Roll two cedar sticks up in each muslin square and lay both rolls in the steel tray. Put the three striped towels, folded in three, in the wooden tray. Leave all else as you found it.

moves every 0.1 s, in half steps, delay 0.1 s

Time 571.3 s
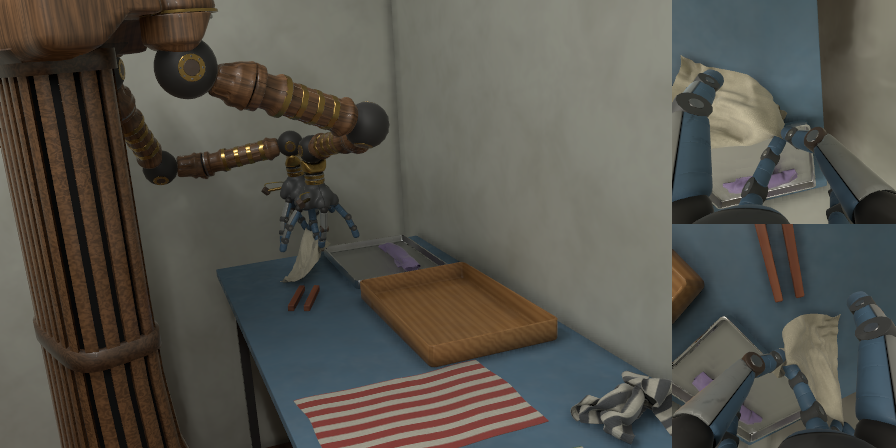C515 R475647752500600500462500593000t500491681i619500676m500510681r382500676e511551657 L464647800510599512425500566000t500508679i615500677m499490681r371500671e352587783

R514460498 L515460497507500495500
R511458499e510474500 L511458499507500495500
R510458498e509474502 L508456496507500495500
R508458496e508478499 L504458495507500495500
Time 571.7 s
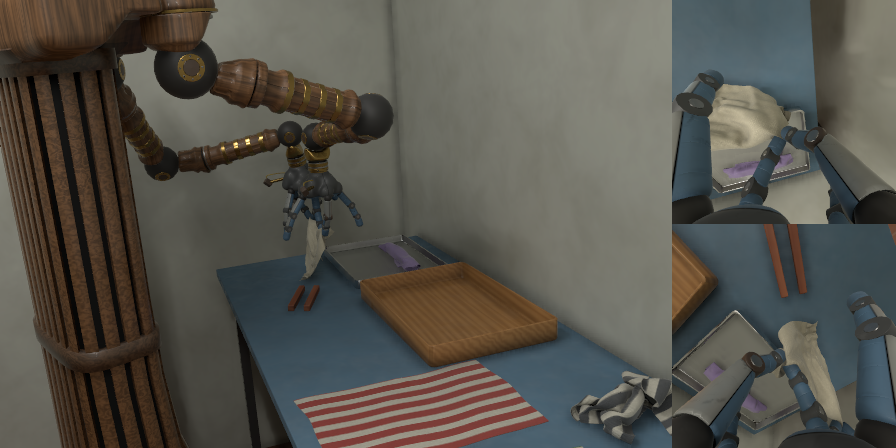C515 R478638753500600500462500593000t500491681i619500676m500510681r382500676e514545656 L467637800514597517424500565000t500508679i615500677m499490681r371500671e353584785

R502458494e507482501 L502458494507500495500
R499458494e506482502 L499458494505500494500
R500464497 L499464494505500494500
R500476497 L501474496505500497500
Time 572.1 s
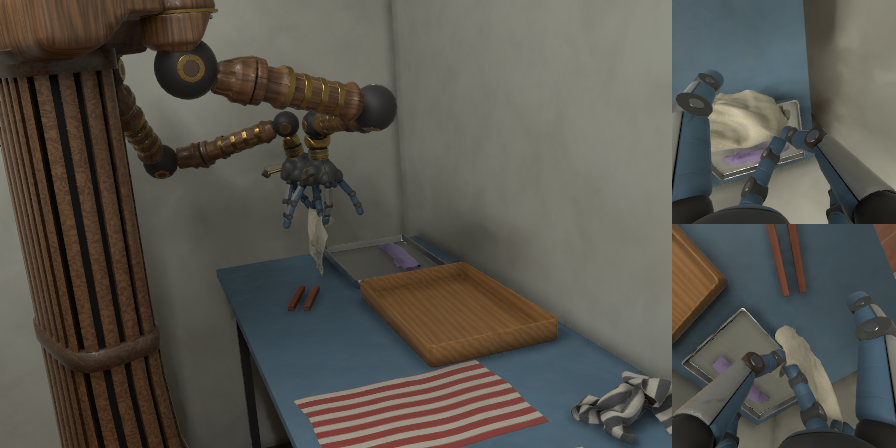C515 R479629752500600500463500593000t500491681i619500676m500510681r382500676e516541656 L467629800519596521424500565000t500508679i615500677m499490681r371500671e352583787

R501488496 L501488496
hold
R500498497 L500498497
hold
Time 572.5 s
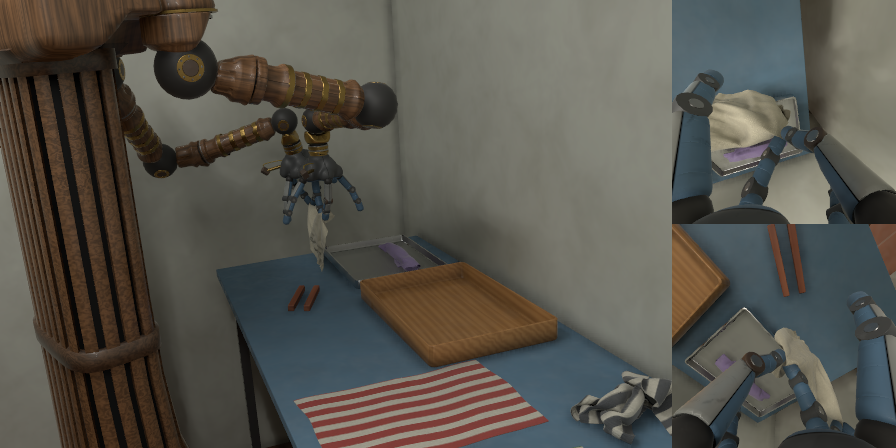C515 R479628752500600500462500593000t500491681i619500676m500510681r382500676e516541655 L467628799519596522424500566000t500508679i615500677m499490681r371500671e352583787

hold
hold
R498498496
hold
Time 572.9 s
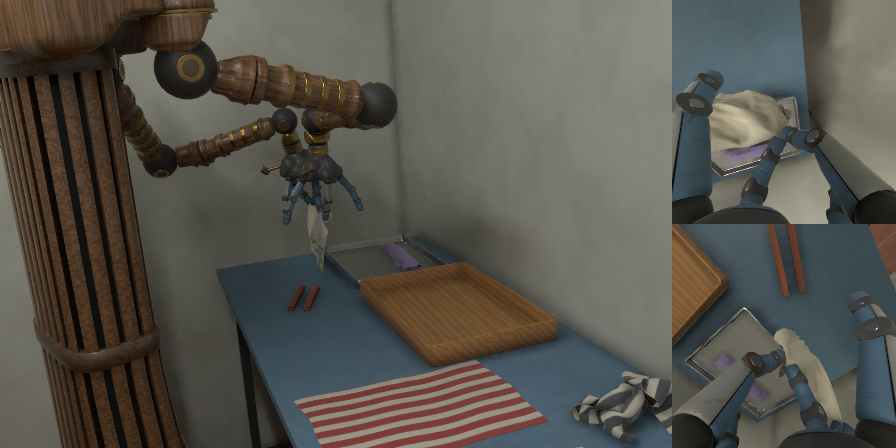C515 R479628752500600500462500593000t500491681i619500676m500510681r382500676e516541655 L467627799519596522424500566000t500508679i615500677m499490681r371500671e352583787

hold
hold
hold
R494506495 L494506495499500502500
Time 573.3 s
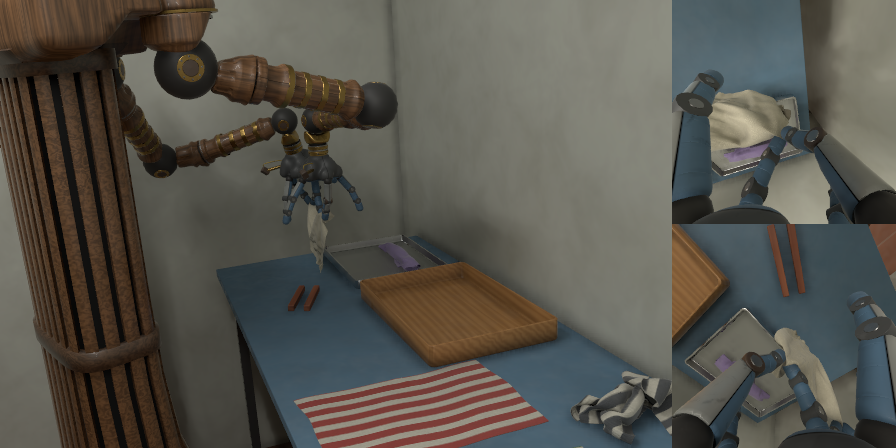C515 R479628752500600500462500593000t500491681i619500676m500510681r382500676e516541655 L467627799519596522424500566000t500508679i615500677m499490681r371500671e352583787

R487514494 L487514494
R481522492 L481522492497500503500
R475528490 L476528491495500503500
R472532490 L473530492495500503500
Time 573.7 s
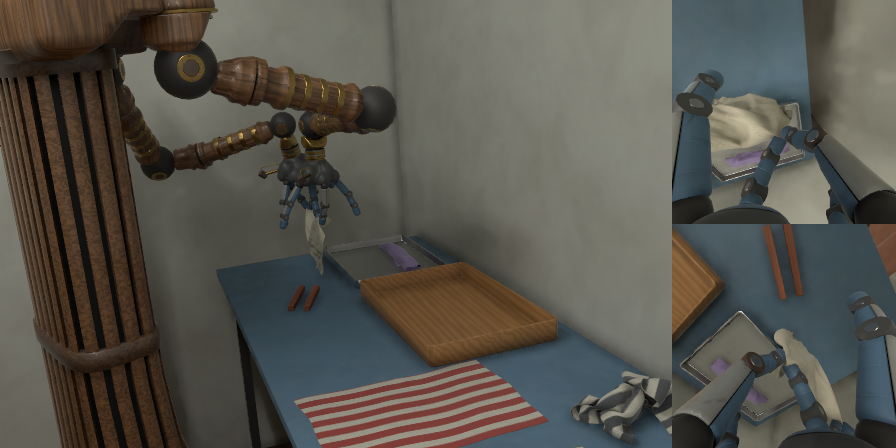C515 R474634751500600500462500593000t500491681i619500676m500510681r382500676e514544656 L462634798517597519424500566000t500508679i615500677m499490681r371500671e349586785

R472530490e491514508 L475530490495500506500
R473528489 L473528492495500506500
R473528489 L472528490495500503500
R470528489 L470526489495500503500
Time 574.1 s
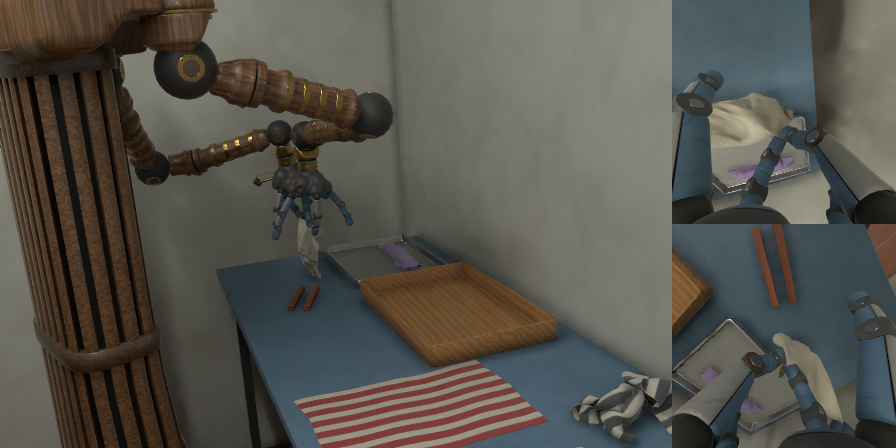C515 R469640749500600500463500593000t500491681i619500676m500510681r382500676e513548657 L457640797514598516425500566000t500508679i615500677m499490681r371500671e344589782

R470526489 L469526488496500505500
R469526488 L469524491496500505500
R466526488 L469524491496500505500
R468524489 L468526489495500506500
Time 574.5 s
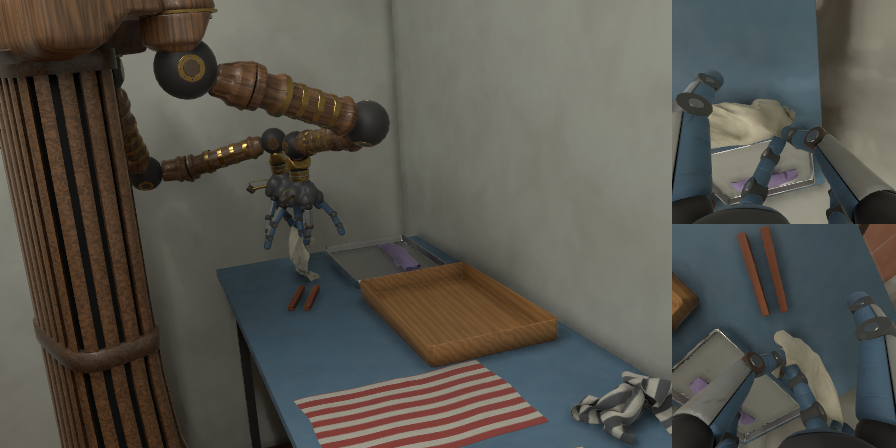C515 R462646747500600500462500593000t500491681i619500676m500510681r382500676e510552658 L450646795511599513425500566000t500508679i615500677m499490681r371500671e339591779

R468524489 L468524489496500505500
R468524489e488514508 L468524489496500505500
R468524489e488512508 L469522488495500503500
R467522487e487516507 L468522489495500503500
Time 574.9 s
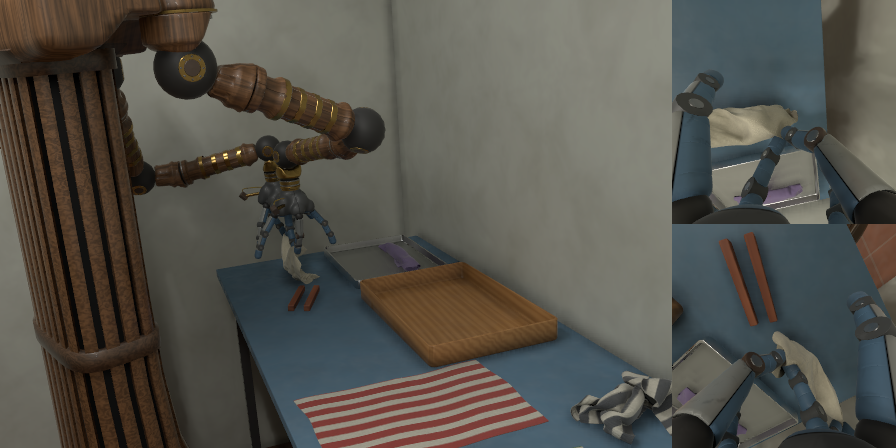C515 R454652745500600500462500593000t500491681i619500676m500510681r382500676e507556659 L443652793508599509425500566000t500508679i615500677m499490681r371500671e334594776

R464522487e487518507 L466522488496498505500
R466522488 L466522488495498506500
R466520488 L465520490496500505500
R466518488 L465518490497500503500
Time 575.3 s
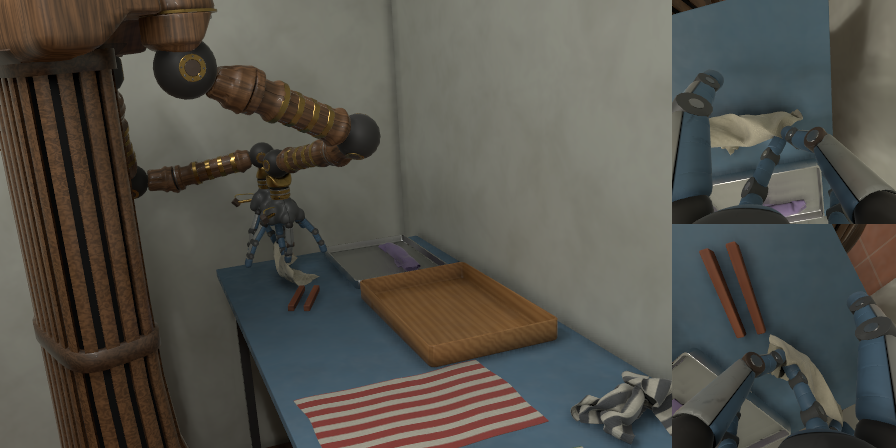C515 R447657743500600500462500593000t500491681i619500676m500510681r382500676e504560661 L435657791505600506424500565000t500508679i615500677m499490681r371500671e328596773

R462516487 L463516488497500503500
R462516487 L462514487
R463514488 L462514487497500503500
R462514487e486510512 L462514487
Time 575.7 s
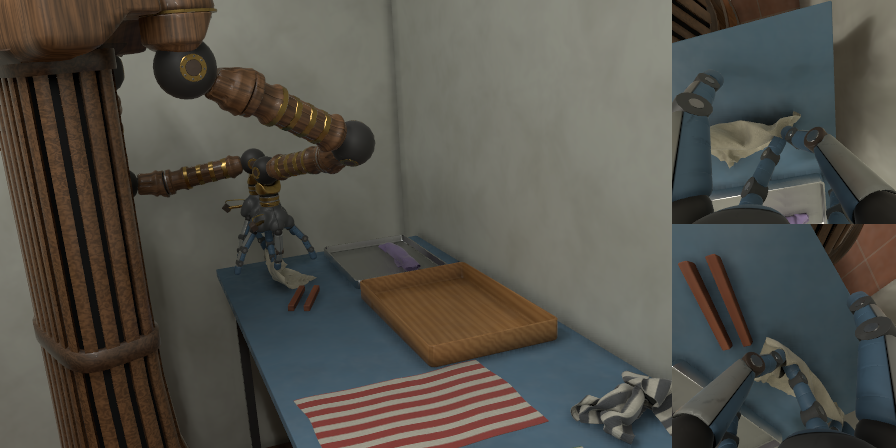C515 R438661741500600500463500593000t500491681i619500676m500510681r382500676e501564662 L427661789503600504424500565000t500508679i615500677m499490681r371500671e321597769

R460514486 L463512488497500503500
R462512487 L463512488
R463512488 L462514487497500503500
R462514487 L462514487
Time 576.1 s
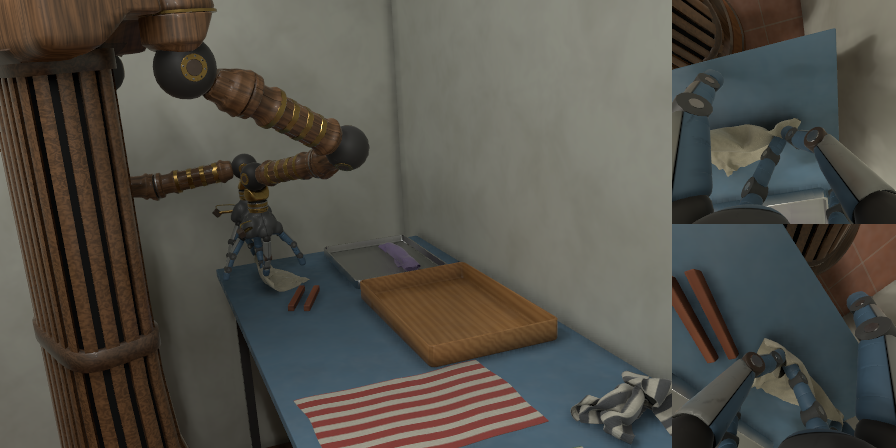C515 R429665739500600500462500593000t500491681i619500676m500510681r382500676e497567665 L417665786502600502424500566000t500508679i615500677m499490681r371500671e314597766

R460514486 L462512487497500503500
R462514487 L460512489
R464512487e483510512 L462512490496500502500
R470510489e486506512 L469510491
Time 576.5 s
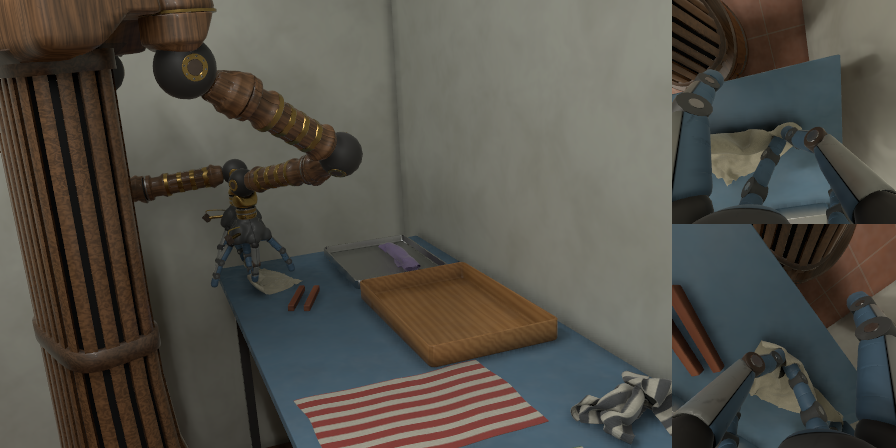C515 R421668736500600500463500593000t500491681i619500676m500510681r382500676e493570667 L409668784501600501424500565000t500508679i615500677m499490681r371500671e307596763

R479506494 L481506492499500502500
R489504494 L491502495
hold
hold
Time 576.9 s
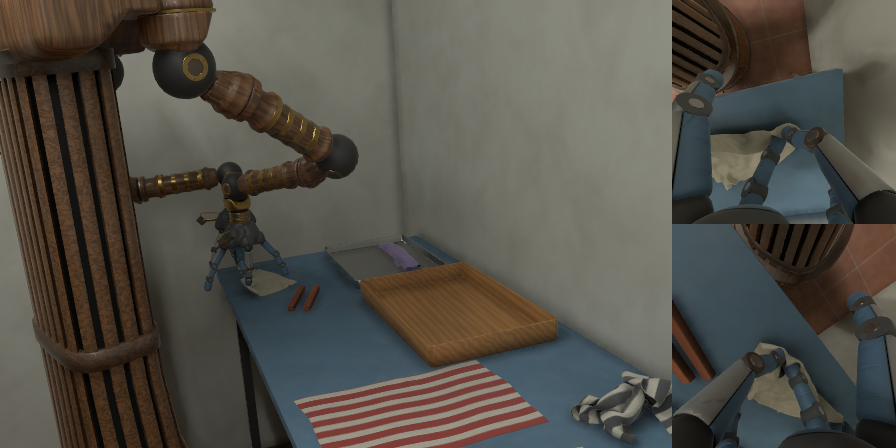C515 R418669736500600500462500593000t500491681i619500676m500510681r382500676e492571667 L407669783500600500424500566000t500508679i615500677m499490681r371500671e304596763

hold
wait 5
Ri501500499r499500500
Rt500504496i507500496m500493495r492500496
Rt500491500i517500490m500504497r481500489
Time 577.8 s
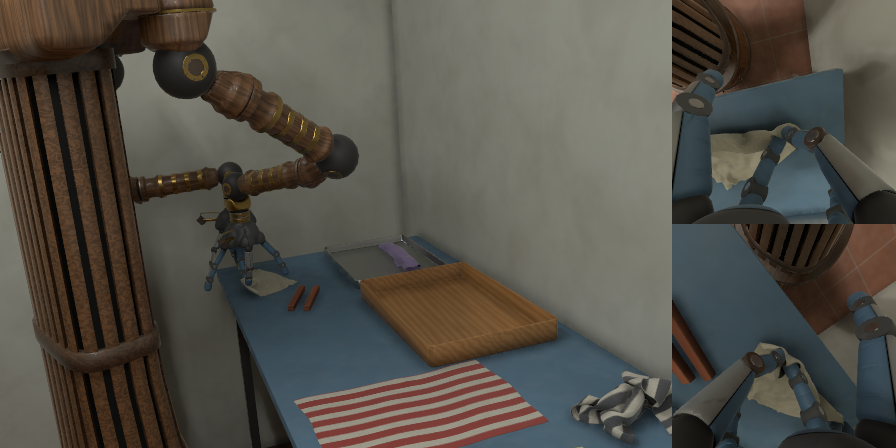C515 R418669736500600500462500593000t500491681i620500675m500510681r379500675e492571667 L407669783500600500424500566000t500508679i615500677m499490681r371500671e305596763

Rt500487498i522500485m500512498r477500485
Rt500486499i519500487m500514500r483500488
Rt500493499m500510501r490500492
Ri506500495m500504501
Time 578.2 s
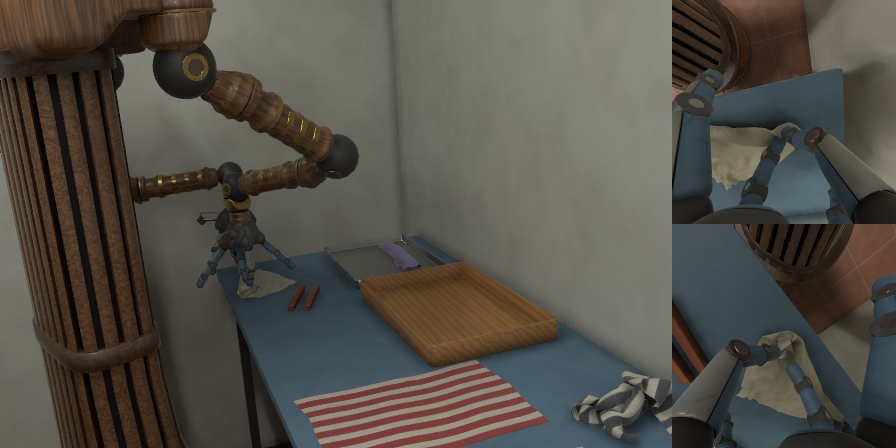C515 R418669736500600500462500593025t500477679i644500659m500522678r356500660e492571667 L407669783500600500424500566000t500508679i615500677m499490681r371500671e305596763

hold
Ri501500499
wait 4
R500484497t500495500m500505500
R501470496
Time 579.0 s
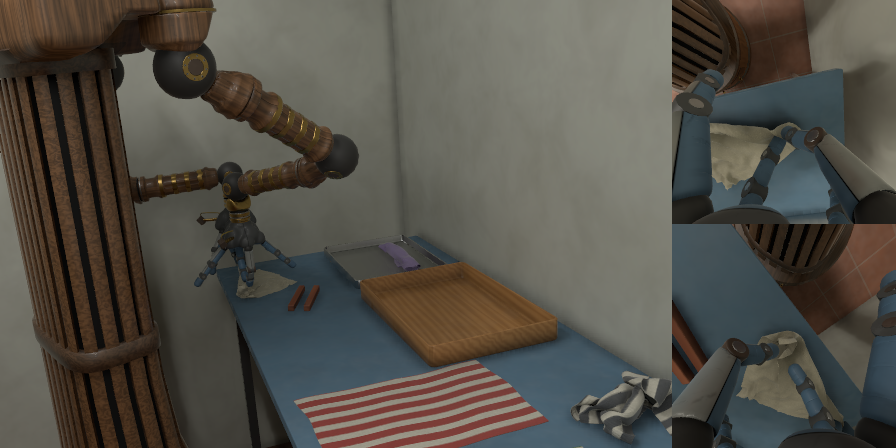C515 R418669736500600500462500593027t500477679i646500657m500523679r355500659e492571667 L407669783500600500424500566000t500508679i615500677m499490681r371500671e305596763

R508456493
R512448492500502500500t500499500
R517458495500514500500e517484495
R520476501500526500500
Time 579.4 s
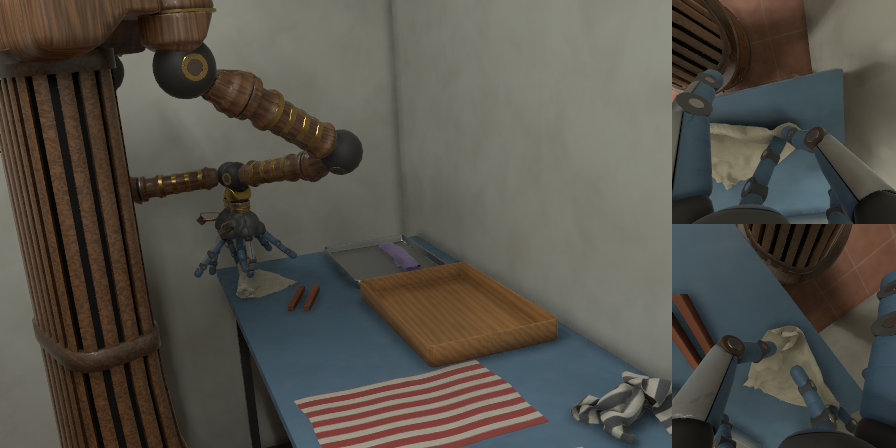C515 R420659735500600500465500594036t500472679i646500657m500528679r355500659e496567666 L407669783500600500424500566000t500508679i615500677m499490681r371500671e305596763

R526486503499530502500
R529490503499532502500
R530490504500532500500
R532492505500530497500
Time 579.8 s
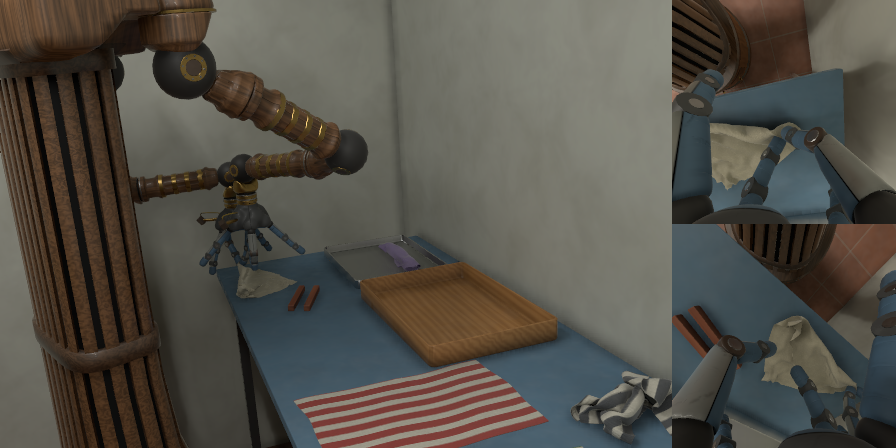C515 R426656736499600500488500599036t500472679i646500657m500528679r355500659e498569661 L407669783500600500424500566000t500508679i615500677m499490681r371500671e305596763

R532492505500530497500e506502489
R530492504500530500500e507502485
R530494504500532500500e505506484
R531496507500532500500
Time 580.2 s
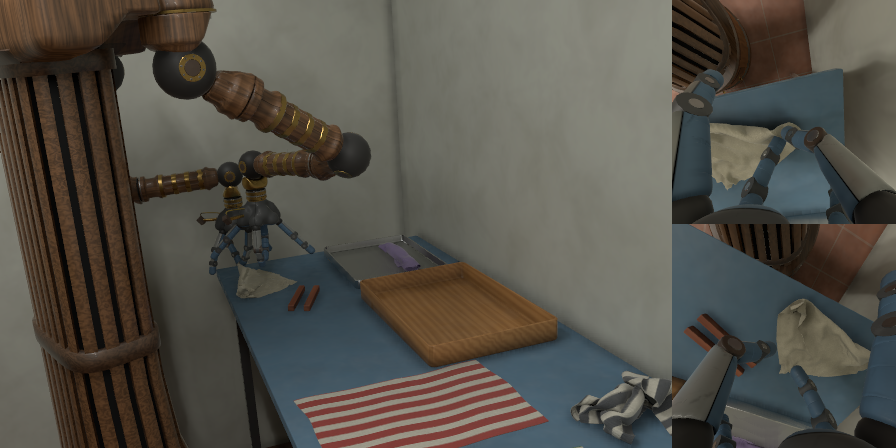C515 R433654738500600500512500599036t500472679i646500657m500528679r355500659e499570658 L407669783500600500424500566000t500508679i615500677m499490681r371500671e304596763

R532496508500530500500
R531498507501530498500
R528500510501530498500
R530500511500530500500
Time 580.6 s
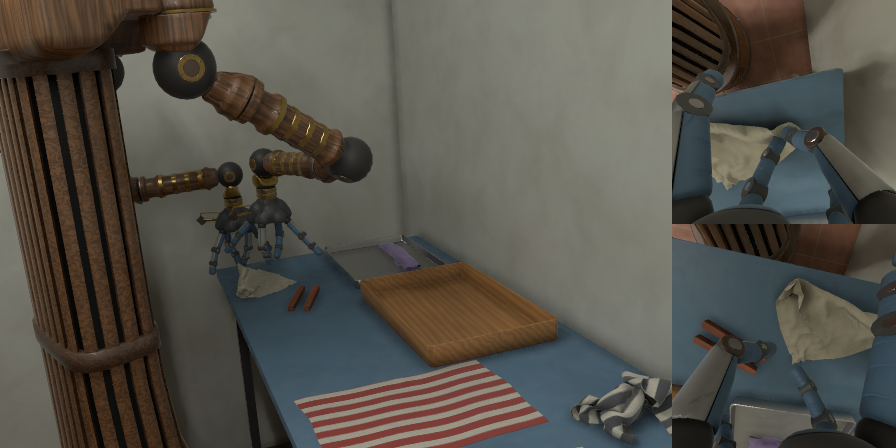C515 R440654740500600500536500593036t500472679i646500657m500528679r355500659e499573654 L407669783500600500424500566000t500508679i615500677m499490681r371500671e304596763

R534502512500532500500e499504494
R533504513501532498500
R532508515501530498500
R530508514500530500500
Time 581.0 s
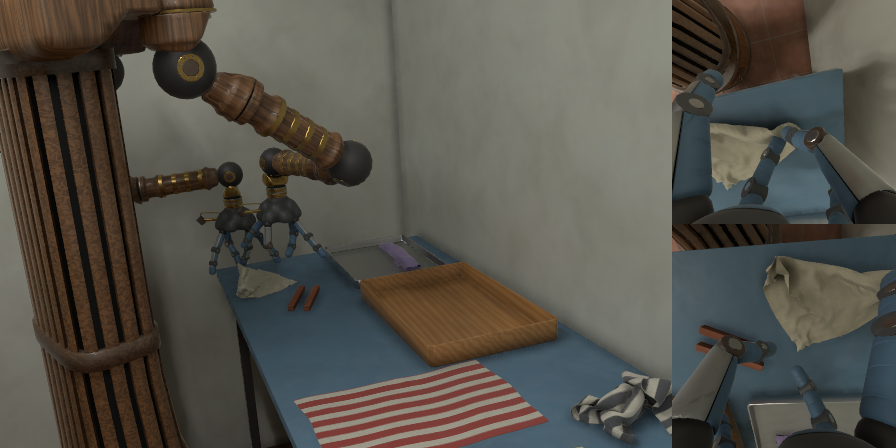C515 R448655743500600500558500582036t500472679i646500657m500528679r355500659e499575653 L407669783500600500424500566000t500508679i615500677m499490681r371500671e304596763

R532508515500530500500
R530510517501530498500
R529508515501532498500e495506503
R530508514501532498500e495504503
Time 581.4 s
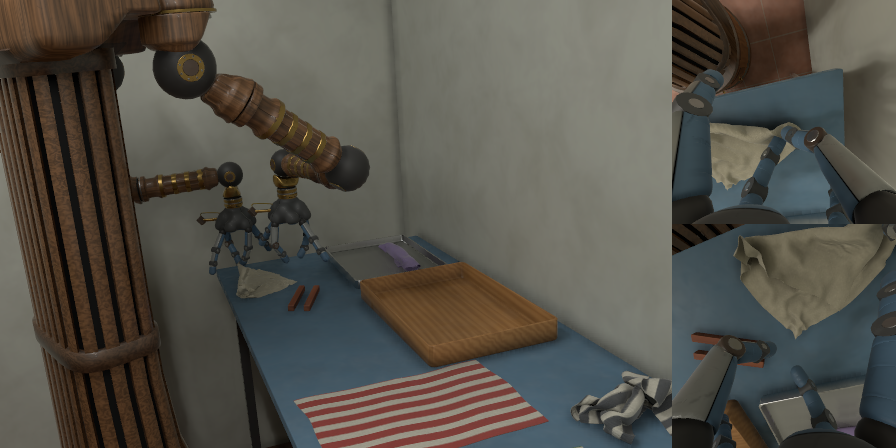C515 R455657747500600499576501565036t500472679i646500657m500528679r355500659e497577653 L407669783500600500424500566000t500508679i615500677m499490681r371500671e304596763

R532508515503530500500e492506504
R529510515502528501500e492506504
R524506512501524498500
R517502508501518498500
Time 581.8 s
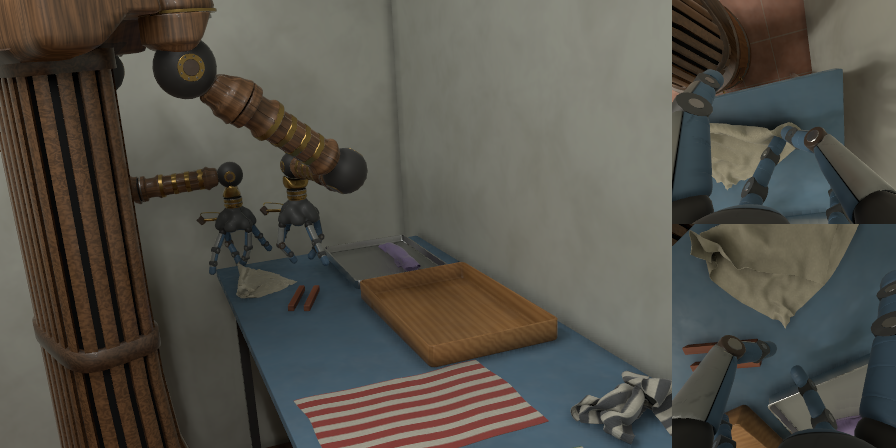C515 R461660751499600499589501546036t500472679i646500657m500528679r355500659e495578654 L407669783500600500424500566000t500508679i615500677m499490681r371500671e304596763

R509502502
R501500498
hold
hold
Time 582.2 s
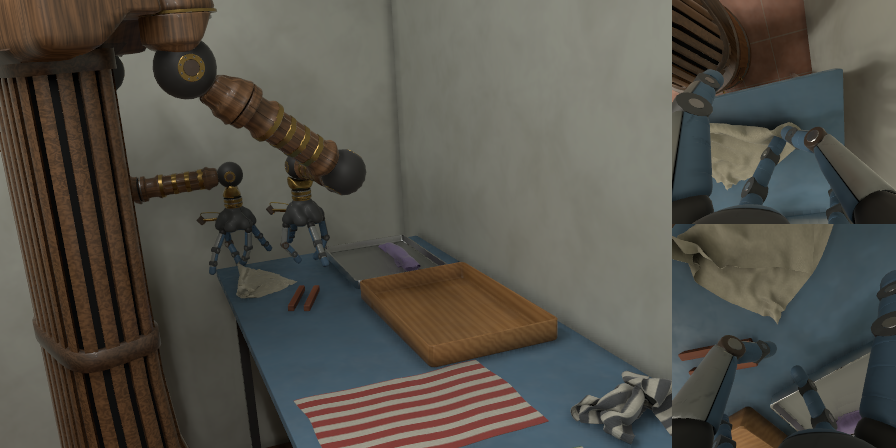C515 R463660752500600500591500541036t500472679i646500657m500528679r355500659e495579654 L407669783500600500424500566000t500508679i615500677m499490681r371500671e304596763

L500504497
L500510497
L500512497
L500512497
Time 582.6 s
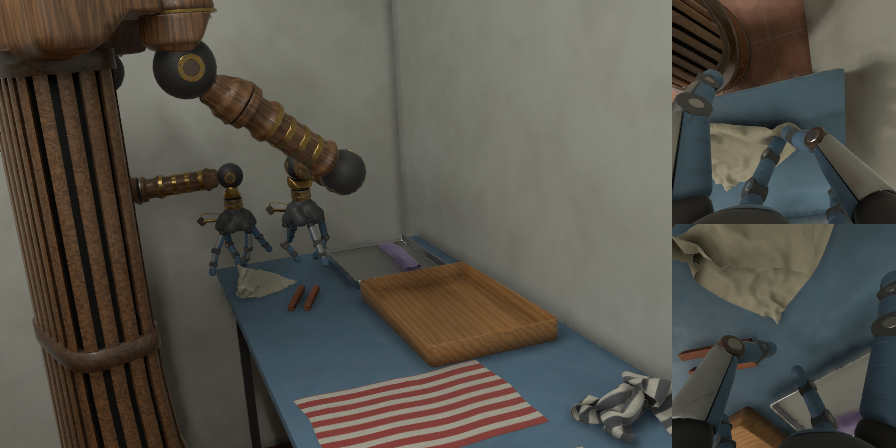C515 R463660752500600500591500541036t500472679i646500657m500528679r355500659e495579654 L407670783500600500424500566000t500508679i615500677m499490681r371500671e305596762

hold
L498500499
hold
hold
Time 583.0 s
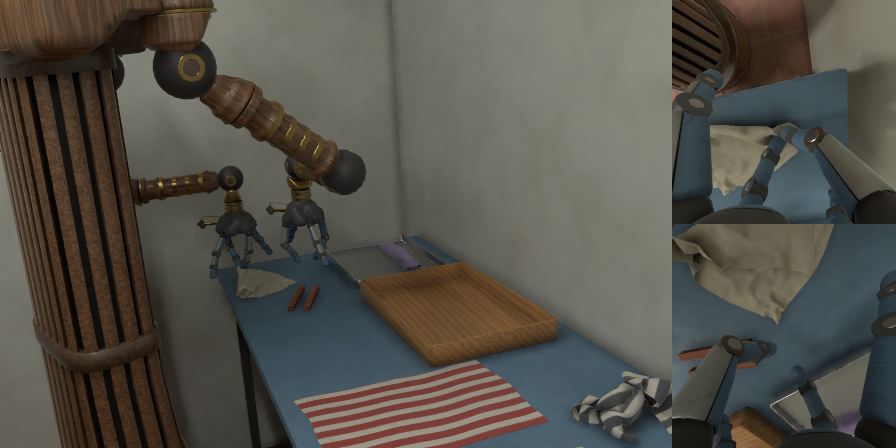C515 R463660752500600500591500541036t500472679i646500657m500528679r355500659e495579654 L407672783500600500424500566000t500508679i615500677m499490681r371500671e305596762

L500498497m501522486
Lt500493494i508500496m501514490r496500497
Lt500506498i520500489m501499495r490500493
Lt500515501i522500487m501488499
Lt500515501i520500487m501486500r484500487
Li513500490r488500490
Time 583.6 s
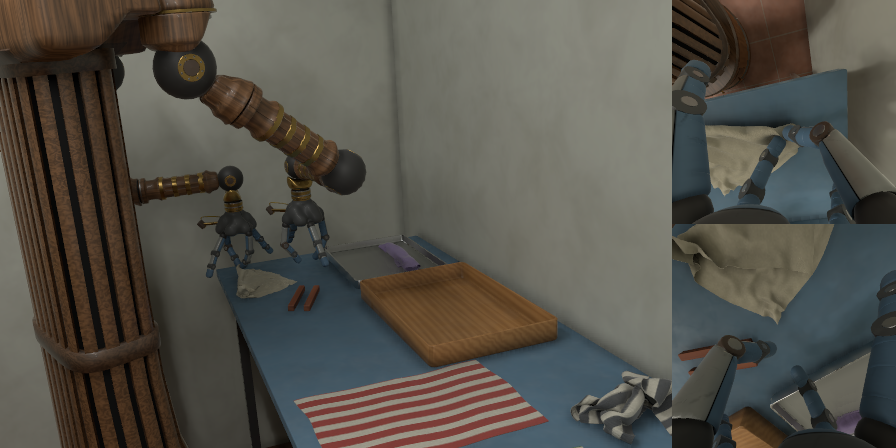C515 R463660752500600500591500541036t500472679i646500657m500528679r355500659e495579654 L407672783500600500424500566013t500518679i636500666m500485678r364500666e305596762

Lt500503500m500495501
hold
Lt500499500
hold
hold
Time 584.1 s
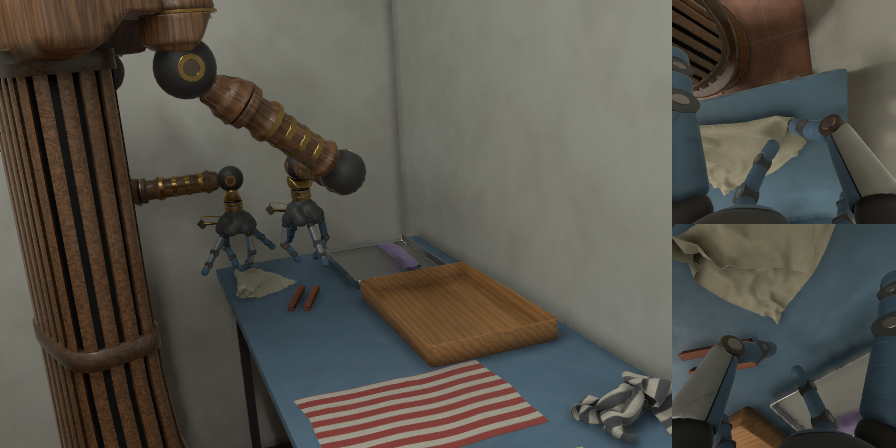C515 R463660752500600500591500541036t500472679i646500657m500528679r355500659e495579654 L407672783500600500424500566026t500523679i645500658m500477679r354500657e305596762

R497498497500494500500t500502499i499500501m500497499 L500492497t500505500m500495500
R494496498500486500500t500505498i495500504m500492497r502500501 L500486497
R490496497500478500500t500501500i499500500m500498499r499500499 L501480498
R487496497500472500500t500499501i501500499m500502501r497500497 L501474498
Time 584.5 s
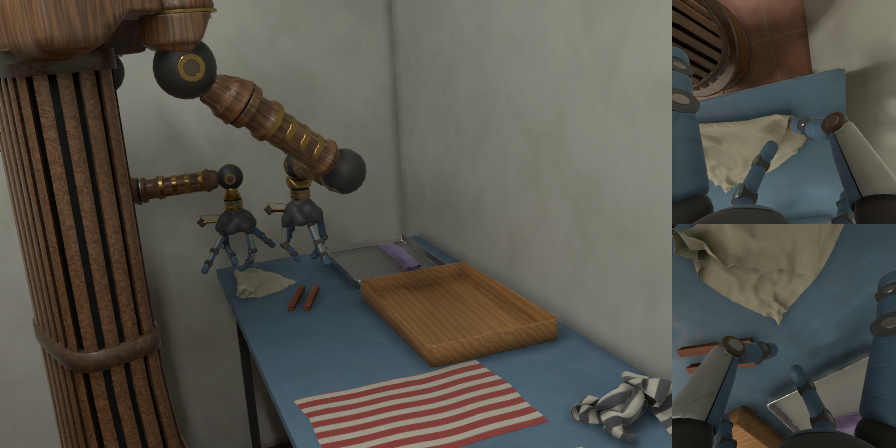C515 R462660752500600500586500550028t500475678i643500660m500523677r358500661e495578654 L407669783500600500424500565035t500528679i645500658m500473679r354500657e305596763

R487496497500468500500r495500496 L501472498
R487494497500468500500i502500499r496500496e508482512 L503472500
R487494497500470500500r498500498e507482513 L506476502
R487496497500470500500e504486511 L507478503
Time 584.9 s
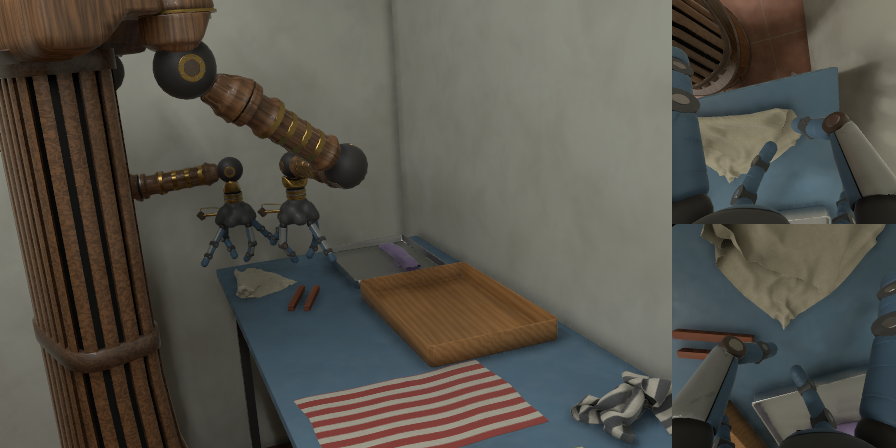C515 R459659752500600499572500570034t500473679i647500657m500526679r354500658e497575656 L408664784500600500424500565036t500528679i645500658m500472679r354500657e305595764

R488498498502468501500e502488510 L510482503
R486498499502468501500e501488511 L512486504500502500500
R484500497500470500500e500490513 L513490506
R486500499500470500500e500490516 L515490507
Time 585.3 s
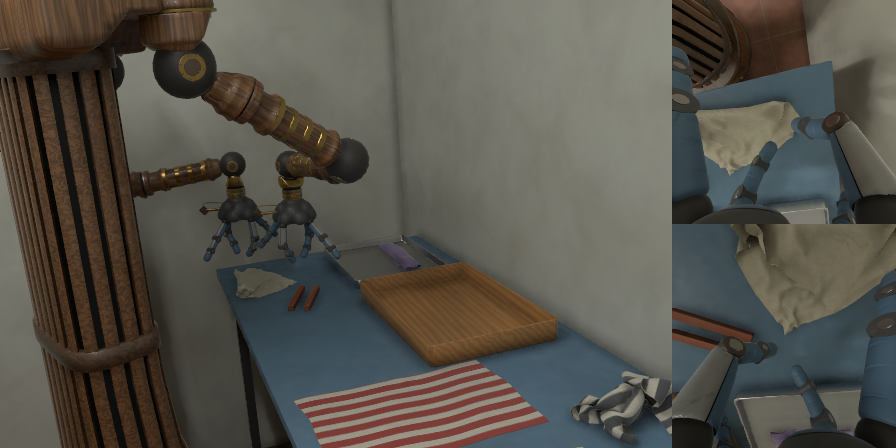C515 R456659753500600500552500585034t500473679i646500658m500526679r354500657e498572658 L410661786500600500425500566036t500528679i645500658m500472679r354500657e308595766

R486500499500468500500 L518492507500502500500
R487500497500468500500 L518494507
R487502497500470500500 L517494508503502500500
R486502499500470500500 L519494508
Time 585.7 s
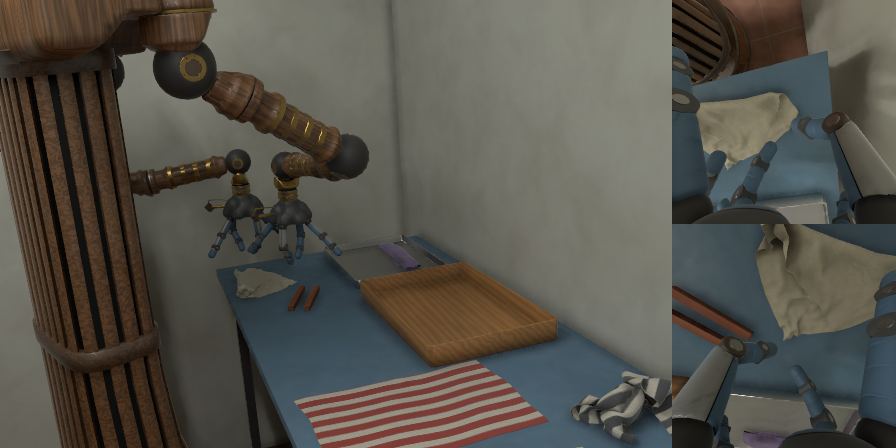C515 R453660753500600500530500596034t500473679i646500658m500526679r354500657e498570661 L414660788500600500426500567036t500528679i645500658m500472679r354500657e312594769

R486502499500470500500 L519496508501502498500
R487502500502470501500e499486517 L518500507
R487506500502468501500 L519500508500502500500
R487508500500468500500 L522500508500504500500
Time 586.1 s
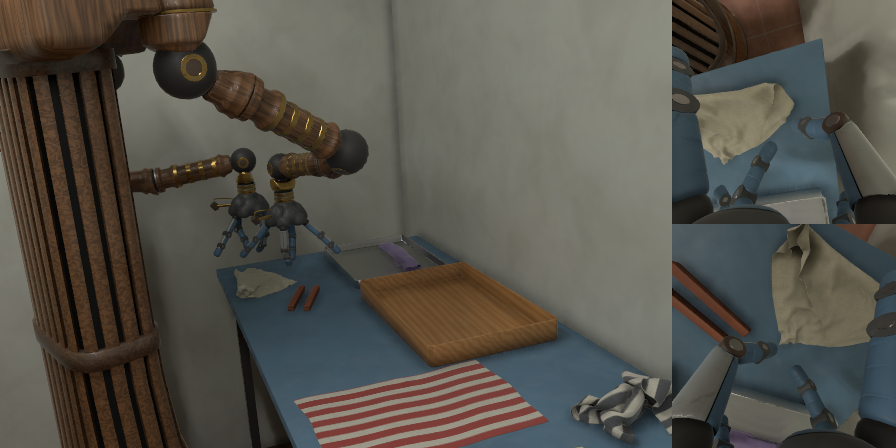C515 R450661753500600500505500600034t500473679i646500658m500526679r354500657e498567663 L419660790500600500427500568036t500528679i645500658m500472679r354500657e316594771

R487508500500470500500 L523504506500504500500
R487508500500470500500 L525506507501504498500
R487510500500470500500 L523508506501504498500
R487510500500470500500 L521506506501504498500
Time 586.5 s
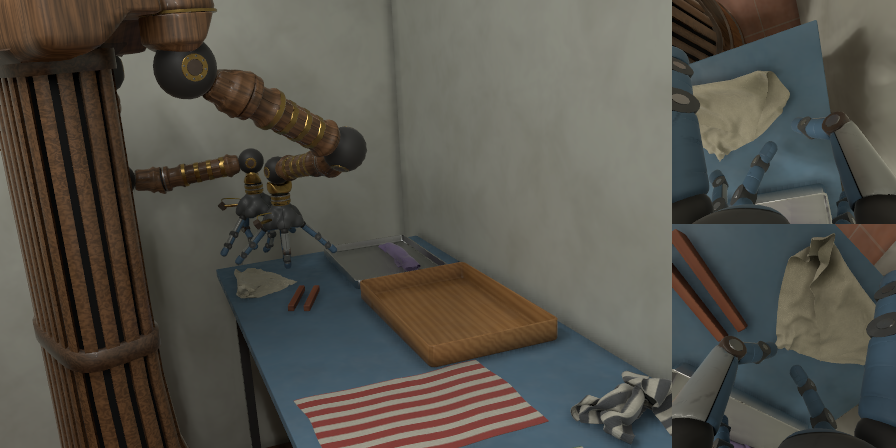C515 R447664754500600500481500598034t500473679i646500658m500526679r354500657e496567666 L424661792500600500429500571036t500528679i645500658m500472679r354500657e322594774

R490508500500476500500e496492512 L516504505
R493504499502484501500e497494510 L512502502500502500500
R496502499502492501500 L507500498
hold
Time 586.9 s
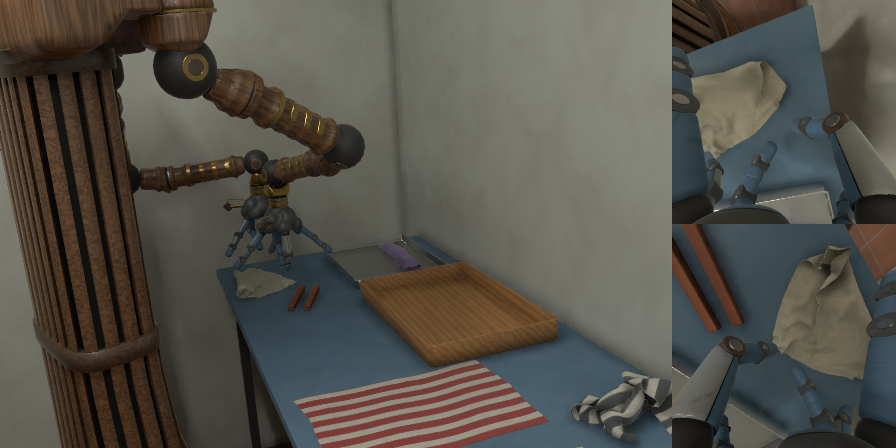C515 R445665755500600500468500595034t500473679i646500658m500526679r354500657e496565668 L427662793500600499431500572036t500528679i645500658m500472679r354500657e325593775

R500498497500500500500
L498498499
hold
hold
R500500497500504500500 L497502495501498498500
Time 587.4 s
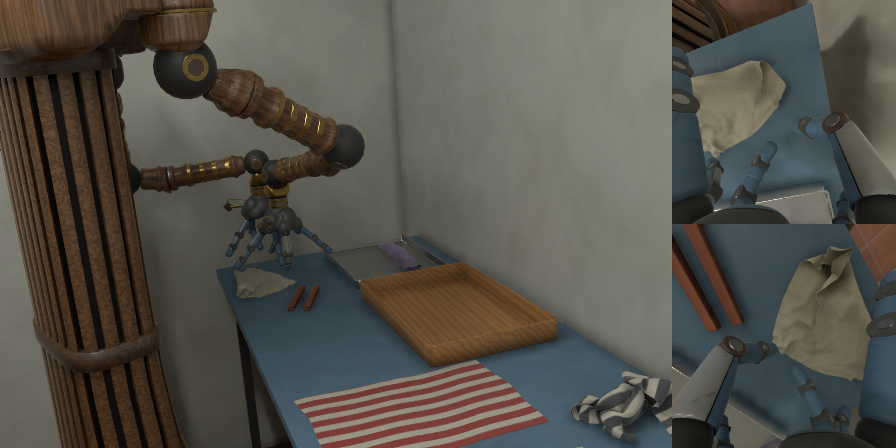C515 R445665755500600500467500595034t500473679i646500658m500526679r354500657e496565668 L427662794500600500431500572036t500528679i645500658m500472679r354500657e325593775

R498504496500506500500 L493504492503494500500
R497506497500510500500 L490508490502490501500
R496508499500512500500 L489512488500488500500
R496508499500514500500 L488514490500488500500
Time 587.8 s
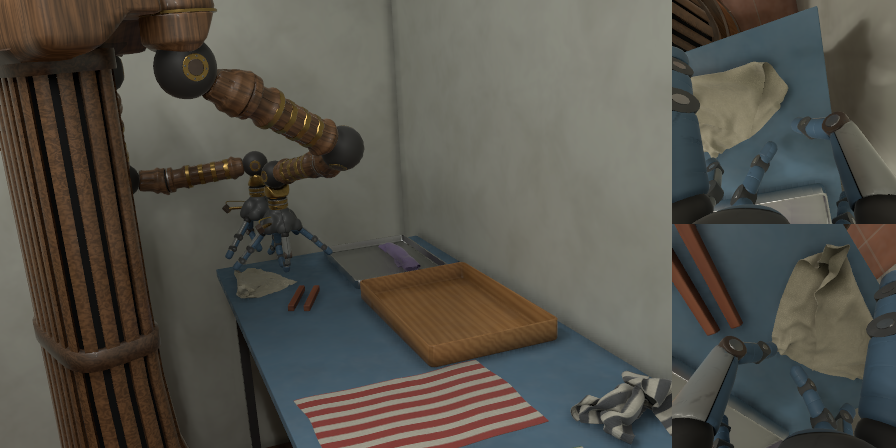C515 R445667755500600499475501597034t500473679i646500658m500526679r354500657e495567668 L425665792500600501426500567036t500528679i645500658m500472679r354500657e323595772

R497508497501514498500 L488512490500488500500
R497508497501514498500 L489512488500488500500
R497510497500514500500 L487512487500488500500
R497510497500514500500 L487512487500488500500
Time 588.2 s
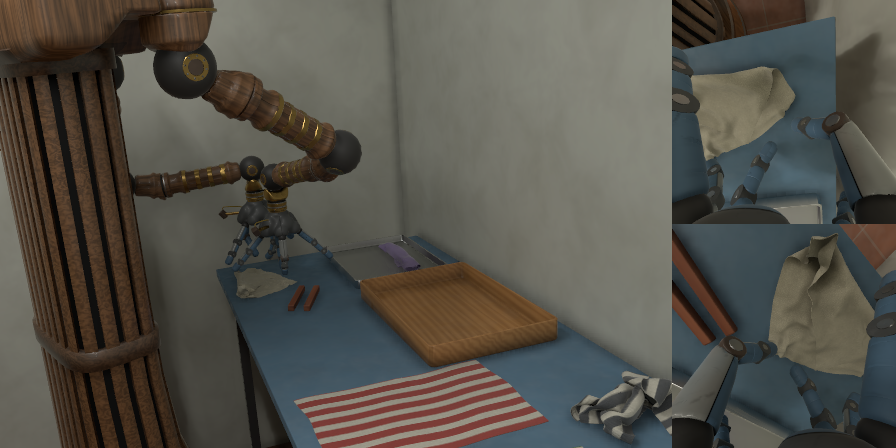C515 R444669755500600500484500599034t500473679i646500658m500526679r354500657e493570667 L423668791500600500420500561036t500528679i645500658m500472679r354500657e320598768

R498508499500514500500 L488512490500488500500
R497510500502512501500e495504503 L489516491500488500500
R496514499502510501500 L489518491502490501500
R497522497501508498500 L492524491
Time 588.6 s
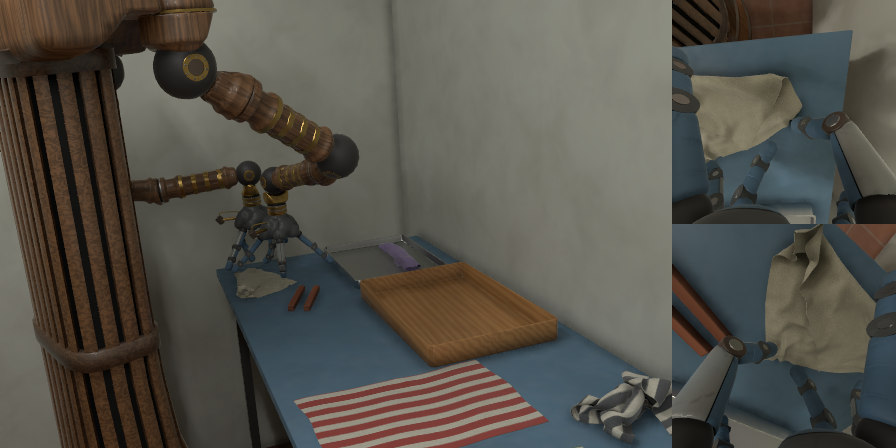C515 R443672755500600500495500600034t500473679i646500658m500526679r354500657e492571667 L420672789500600500415500552036t500528679i645500658m500472679r354500657e318600764

R498530499 L495530491500498500500
R498526499 L496526492
R498518499 L497518495
hold
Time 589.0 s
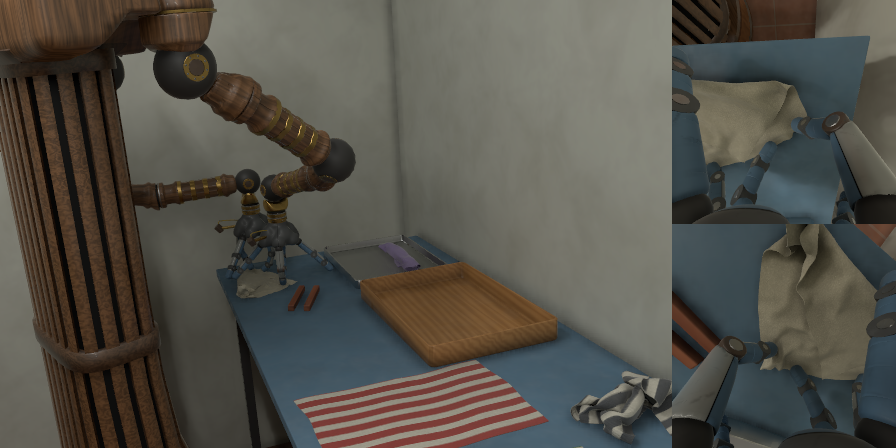C515 R443677755500600500497500600034t500473679i646500658m500526679r354500657e489574668 L419677788500600500414500551036t500528679i645500658m500472679r354500657e318602762

L501504496
hold
hold
R500502497t500504500m501496500 Lt500496500m500505500
hold
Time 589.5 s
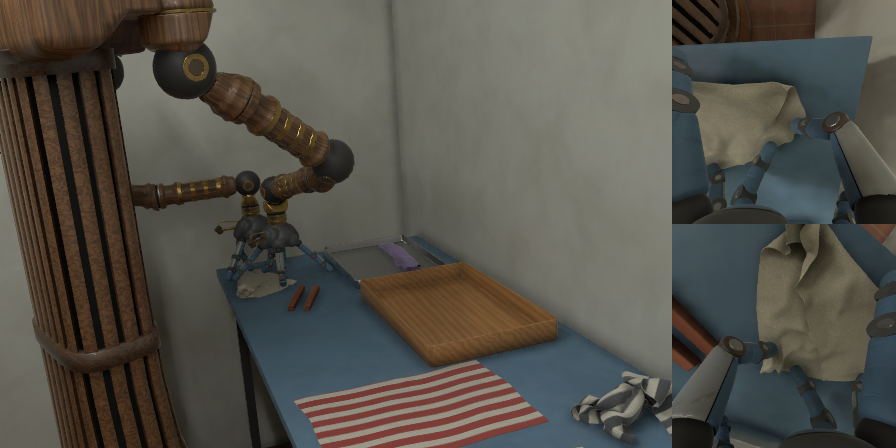C515 R443678755500600500497500600033t500474679i646500658m500526678r354500657e489574668 L419678788500600501414500551034t500527679i645500658m500473679r354500657e318602762

R500502500t500505500 L504504495t500496500
Rt500504500m500496500 Lt500496500m500504500
Rt500504500 L501502496t500497501m500504501
R500502500t500504500m500496500 L501502496t500497501m500504501
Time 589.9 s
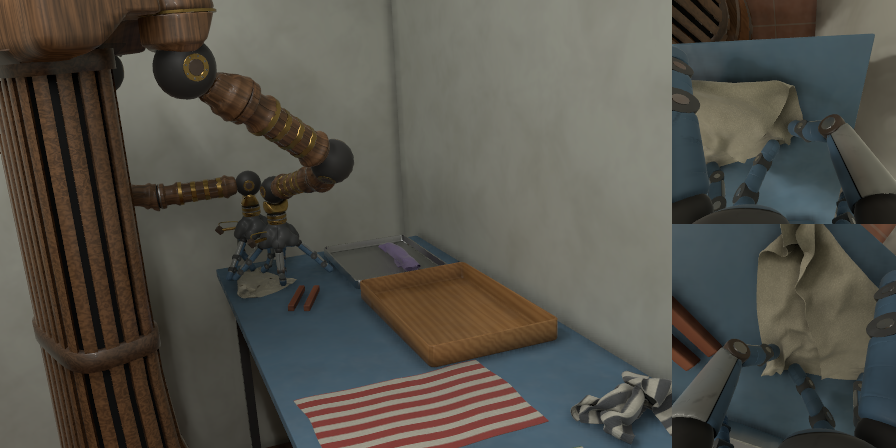C515 R443678756500600500497500600022t500480679i646500658m501521678r354500657e489574668 L420678787500600500414500551022t500520678i645500658m500478679r354500657e319602762

Rt500504500m499496500 Lt500496501m500505500
Rt500504500m499496500 L501504496t500496500m500506499
R498502499t500504500m499496500 Lt500495500m500500499
Rt500504500m499501500 Lt500495500
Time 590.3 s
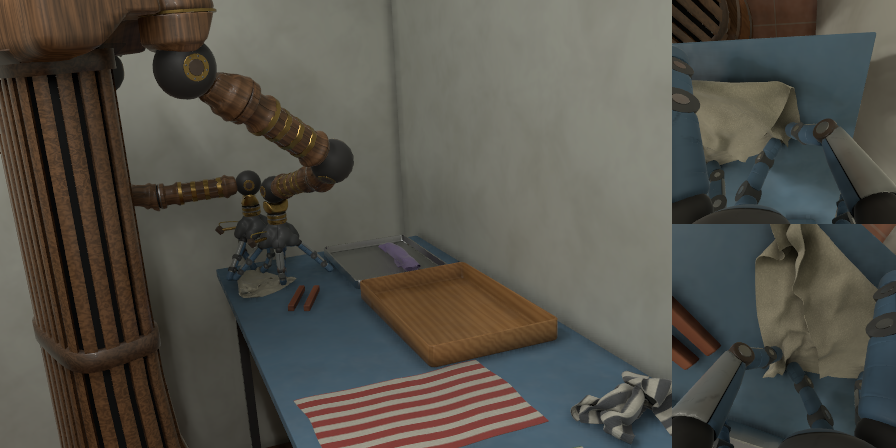C515 R443678757500600500497500600013t500485679i645499658m501517679r354500657e489574668 L420677787501600500414500552012t500514678i646501658m500483679r354500657e319602762

R500504497t500504500 L501504498m500499500
R501502498t500504500 L504502495t500497501
R500502500t500504501 Lt500497501m499499501
Rt500504500 Lt500496501
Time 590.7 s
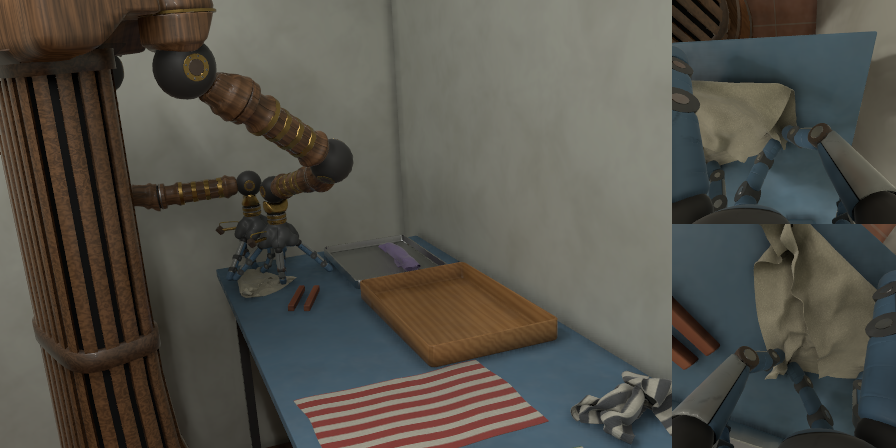C515 R443678757500600500497500600009t500490679i645500658m500518678r354500657e488574669 L420678787500600500414500552007t500508678i646501658m501482679r354500657e319602762

Rt500505500 Lt500496501
Rt500506501 L503504497t500496501m500499500
Rt500505501 Lt500494497i498499501m500511495r502500502
Rt500506496i500501500m500490495r502500502 Lt500488491i495499504m500522488r505500505
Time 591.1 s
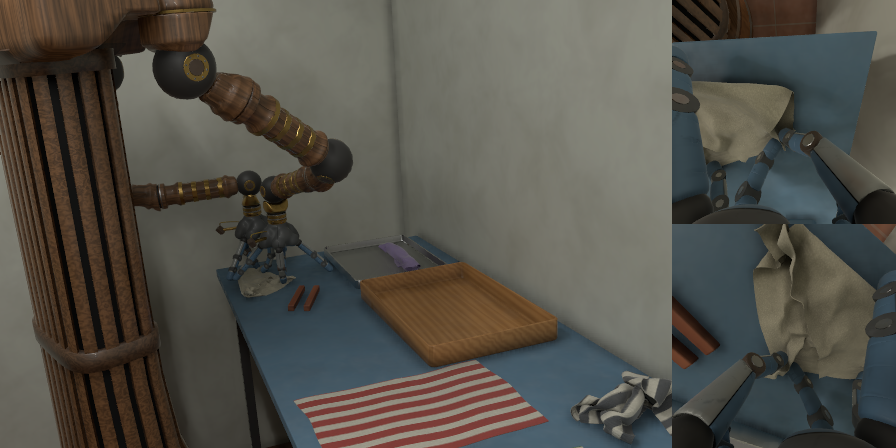C515 R443677757500600500497500600003t500497680i645500659m500519678r354500657e488574669 L421677787500600500414500552000t500501679i646501658m500481679r354500657e319602762

Rt500513489i496500503m500479488r507500506 Lt500483486i493499506m500530481r509500508
Rt500517485i493500506m500471482r507500506 Li492499506r509500507
Rt500518486i492500506r508500506 Lt500482487i492499506r508500506
Rt500519487i492500506m500475484r508500506 Li492500506r508500506
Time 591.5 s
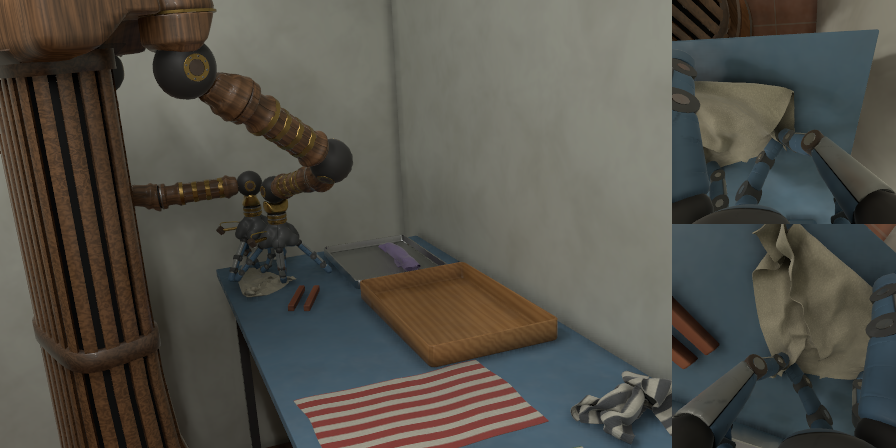C515 R443678757500600500497500600000t500497678i639500664m500515676r360500663e488574669 L421678787500600500414500552000t500503678i638500664m500484677r363500665e319602762

Ri492500506r508500506 Li492500505r508500505
Ri492500505r508500505 L500502497i492500505r508500505
Rr508500505 Li492500505
Rr508500505 Li492500505r506500503
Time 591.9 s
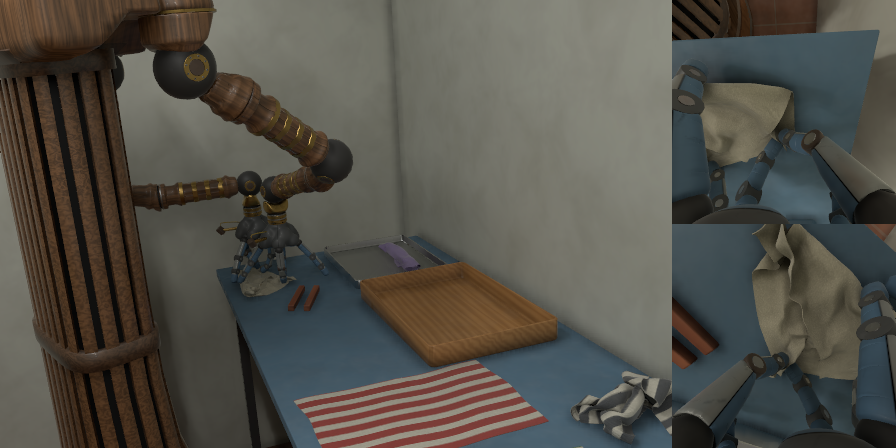C515 R443678757500600500497500600000t500497678i629500671m500515676r371500670e488574669 L421678787500600500414500551000t500503678i629500670m500484677r373500672e319602762

Ri495500503r508500505 Li491500505
Ri493500504 Li492500504r505500503
R500500497t500518488m500476485 L500500497t500483488i494500503m500526483r505500503
R500492497t500517489m500478487 L500494497t500484489i496500502m500525485
